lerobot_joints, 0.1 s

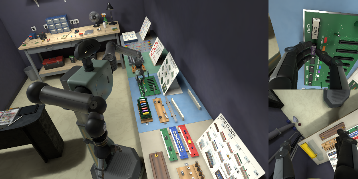R joints -7 139 2 93 -77 48 13, 429 -523 452, 0 0 -100, 0 100 0, 126, tips 0 -75 145, 23 74 147, 0 74 147, -23 74 147. L joints 86 119 -117 95 -61 0 -87, 127 678 39, -2 -2 -100, 88 47 -2, 11, tips 0 15 144, 23 -12 147, 0 -14 147, -23 -11 146. Torso joints 804. Base. Camera 789 -895 1188, -35 73 -59, 93 34 -13
{"right_j1.pos": -7.0, "right_j2.pos": 139.0, "right_j3.pos": 1.5, "right_j4.pos": 93.4, "right_j5.pos": -77.2, "right_j6.pos": 47.9, "right_j7.pos": 12.9, "right_grip.pos": 100, "right_thumb_x.pos": 0.0, "right_thumb_y.pos": -75.3, "right_thumb_z.pos": 145.1, "right_index_x.pos": 23.0, "right_index_y.pos": 73.6, "right_index_z.pos": 146.7, "right_middle_x.pos": 0.0, "right_middle_y.pos": 73.6, "right_middle_z.pos": 146.7, "right_ring_x.pos": -23.0, "right_ring_y.pos": 73.6, "right_ring_z.pos": 146.7, "left_j1.pos": 86.2, "left_j2.pos": 119.0, "left_j3.pos": -117.3, "left_j4.pos": 94.6, "left_j5.pos": -60.7, "left_j6.pos": -0.2, "left_j7.pos": -87.2, "left_grip.pos": 9, "left_thumb_x.pos": 0.0, "left_thumb_y.pos": 15.1, "left_thumb_z.pos": 144.5, "left_index_x.pos": 23.0, "left_index_y.pos": -12.0, "left_index_z.pos": 146.9, "left_middle_x.pos": 0.0, "left_middle_y.pos": -13.6, "left_middle_z.pos": 146.7, "left_ring_x.pos": -23.0, "left_ring_y.pos": -11.0, "left_ring_z.pos": 145.9, "t1.pos": 803.8, "forward.pos": 0.0, "left.pos": 0.0, "turn_left.pos": 0.0}

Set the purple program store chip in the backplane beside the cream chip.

{"right_j1.pos": -7.0, "right_j2.pos": 139.0, "right_j3.pos": 1.5, "right_j4.pos": 93.4, "right_j5.pos": -77.3, "right_j6.pos": 47.9, "right_j7.pos": 12.9, "right_grip.pos": 100, "right_thumb_x.pos": 0.0, "right_thumb_y.pos": -75.3, "right_thumb_z.pos": 145.1, "right_index_x.pos": 23.0, "right_index_y.pos": 73.6, "right_index_z.pos": 146.8, "right_middle_x.pos": 0.0, "right_middle_y.pos": 73.6, "right_middle_z.pos": 146.8, "right_ring_x.pos": -23.0, "right_ring_y.pos": 73.6, "right_ring_z.pos": 146.8, "left_j1.pos": 88.2, "left_j2.pos": 119.3, "left_j3.pos": -118.0, "left_j4.pos": 92.3, "left_j5.pos": -61.6, "left_j6.pos": 2.6, "left_j7.pos": -89.0, "left_grip.pos": 7, "left_thumb_x.pos": 0.0, "left_thumb_y.pos": 14.6, "left_thumb_z.pos": 144.0, "left_index_x.pos": 23.0, "left_index_y.pos": -11.6, "left_index_z.pos": 146.9, "left_middle_x.pos": 0.0, "left_middle_y.pos": -12.4, "left_middle_z.pos": 146.4, "left_ring_x.pos": -23.0, "left_ring_y.pos": -11.2, "left_ring_z.pos": 145.9, "t1.pos": 803.6, "forward.pos": 0.1, "left.pos": -0.1, "turn_left.pos": 0.0}
